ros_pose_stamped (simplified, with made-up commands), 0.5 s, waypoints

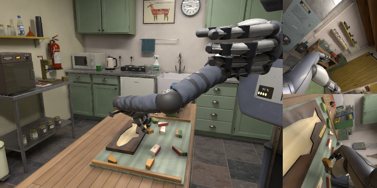R 294 -501 905, -31 49 -82, -86 -51 2, 8, tips 15 31 124, 15 65 125, 7 45 63, -10 41 57, -22 41 51. L 572 78 1370, 77 -63 -1, -63 -77 12, 96, tips 15 12 123, 21 -106 124, 4 -106 125, -13 -107 122, -28 -104 102. Base. Camera 826 288 1358, -51 -82 -26, -85 53 1
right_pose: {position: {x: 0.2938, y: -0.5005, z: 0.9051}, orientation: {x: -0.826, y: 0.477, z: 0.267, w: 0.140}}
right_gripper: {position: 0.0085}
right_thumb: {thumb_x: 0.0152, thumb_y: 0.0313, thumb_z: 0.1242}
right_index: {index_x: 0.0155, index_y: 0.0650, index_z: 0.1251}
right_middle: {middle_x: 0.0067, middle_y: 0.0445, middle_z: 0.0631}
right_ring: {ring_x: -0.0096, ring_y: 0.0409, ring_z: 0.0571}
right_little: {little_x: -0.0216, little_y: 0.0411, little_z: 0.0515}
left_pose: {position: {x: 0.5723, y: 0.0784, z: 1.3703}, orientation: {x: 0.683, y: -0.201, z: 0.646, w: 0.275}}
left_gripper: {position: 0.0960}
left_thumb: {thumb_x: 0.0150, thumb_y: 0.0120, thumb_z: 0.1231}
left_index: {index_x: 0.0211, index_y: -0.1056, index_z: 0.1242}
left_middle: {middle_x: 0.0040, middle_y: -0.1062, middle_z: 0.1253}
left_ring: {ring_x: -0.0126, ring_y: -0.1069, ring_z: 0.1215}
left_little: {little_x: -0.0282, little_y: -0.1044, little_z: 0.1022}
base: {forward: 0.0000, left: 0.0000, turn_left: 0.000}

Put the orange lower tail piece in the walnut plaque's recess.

right_pose: {position: {x: 0.2869, y: -0.5381, z: 0.9087}, orientation: {x: -0.899, y: 0.317, z: 0.287, w: 0.090}}
right_gripper: {position: 0.0000}
right_thumb: {thumb_x: 0.0158, thumb_y: 0.0416, thumb_z: 0.1214}
right_index: {index_x: 0.0165, index_y: 0.0544, index_z: 0.1221}
right_middle: {middle_x: 0.0066, middle_y: 0.0446, middle_z: 0.0628}
right_ring: {ring_x: -0.0106, ring_y: 0.0426, ring_z: 0.0556}
right_little: {little_x: -0.0213, little_y: 0.0412, little_z: 0.0512}
left_pose: {position: {x: 0.5721, y: 0.0785, z: 1.3704}, orientation: {x: 0.683, y: -0.201, z: 0.647, w: 0.275}}
